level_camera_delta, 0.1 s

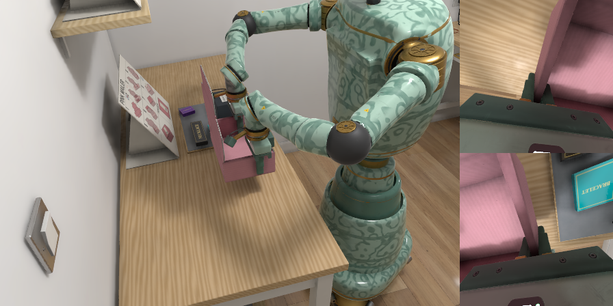R -30 718 1088, 1 100 0, -22 0 97, 9. L 23 714 864, 0 100 0, -23 0 97, 9. Base. Camera 819, -5 60 80, 100 9 0

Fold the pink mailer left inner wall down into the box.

R501499500498499499491 L500500499501499500498 B513486500
